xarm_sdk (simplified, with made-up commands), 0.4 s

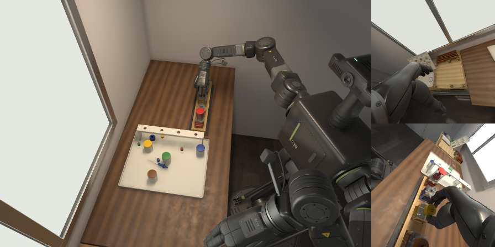R 232 -614 129, -1 0 -100, 56 83 -1, 24, tips 13 25 124, 24 65 126, 6 64 125, -9 40 60, -21 39 54. L 478 234 561, 0 0 -100, -100 0 0, 96, tips 15 12 123, 21 -106 124, 4 -106 125, -13 -107 122, -28 -104 102. Base. Camera 618 339 1154, -17 -59 -79, -96 28 0
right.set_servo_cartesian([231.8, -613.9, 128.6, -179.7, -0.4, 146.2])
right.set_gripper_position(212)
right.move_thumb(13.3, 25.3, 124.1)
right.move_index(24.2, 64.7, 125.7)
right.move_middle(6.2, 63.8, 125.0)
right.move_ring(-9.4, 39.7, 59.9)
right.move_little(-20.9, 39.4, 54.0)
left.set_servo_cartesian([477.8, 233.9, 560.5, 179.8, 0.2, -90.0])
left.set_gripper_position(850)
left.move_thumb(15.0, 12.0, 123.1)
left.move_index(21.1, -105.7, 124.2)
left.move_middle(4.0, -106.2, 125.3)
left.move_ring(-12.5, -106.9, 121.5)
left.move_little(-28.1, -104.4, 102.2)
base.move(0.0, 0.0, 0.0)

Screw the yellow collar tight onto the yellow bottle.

right.set_servo_cartesian([230.0, -614.3, 128.6, -180.0, 0.1, 99.1])
right.set_gripper_position(83)
right.move_thumb(17.3, 41.1, 120.4)
right.move_index(22.0, 54.9, 122.9)
right.move_middle(6.4, 57.5, 122.5)
right.move_ring(-10.4, 40.7, 56.9)
right.move_little(-20.6, 39.7, 52.7)
left.set_servo_cartesian([477.2, 234.3, 560.7, 179.8, 0.2, -90.0])
base.move(-0.2, 0.0, 0.0)
